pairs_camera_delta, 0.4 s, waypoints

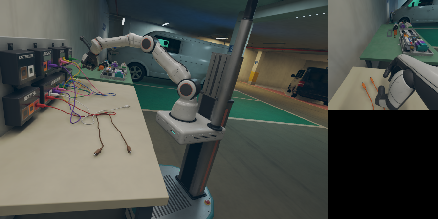R -665 -318 1356, -70 71 9, -10 -23 97, 18, tips 24 39 155, 24 95 157, 9 62 106, -14 57 94, -30 55 85. Base. Camera 1210, 18 -93 -31

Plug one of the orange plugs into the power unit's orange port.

position x=+0 y=+0 z=+0 rotation rx=+0.0 ry=+0.0 rz=+0.0 grip=+1 thumb thumb_x=-1 thumb_y=+0 thumb_z=+0 index index_x=+0 index_y=+0 index_z=+0 middle middle_x=+0 middle_y=+0 middle_z=+0 ring ring_x=-1 ring_y=+0 ring_z=-1 little little_x=+0 little_y=+0 little_z=-1 | base forward=+48 left=-43 turn_left=-0.1
